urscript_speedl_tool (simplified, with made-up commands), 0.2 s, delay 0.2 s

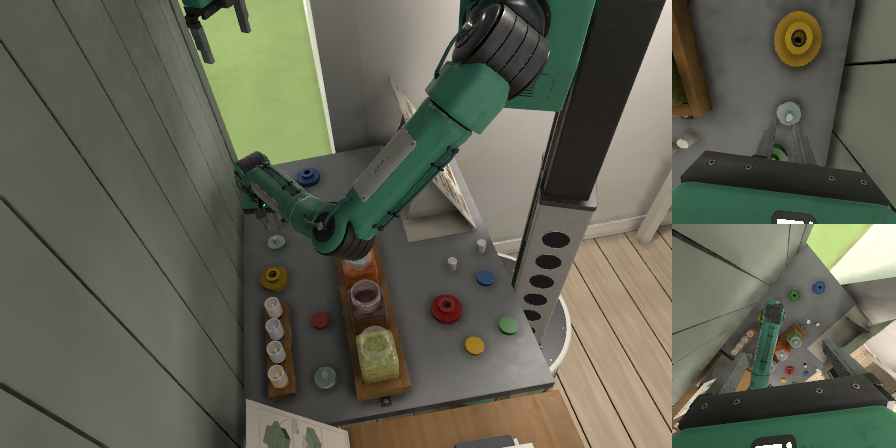R -276 450 890, 0 100 0, 49 0 87, 110. L -301 972 857, 1 100 -1, -100 1 4, 23. Base. Camera 1062, -10 75 65, 99 13 0

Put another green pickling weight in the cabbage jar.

right: speedl(in_tool([-0.002, 0.000, -0.001, 0.00, 0.00, 0.00]), a=5)
right: rq_move(0)
left: speedl(in_tool([0.000, 0.001, 0.008, 0.00, 0.00, 0.00]), a=5)
left: rq_move(201)
set_base([0.000, 0.000, 0.00])
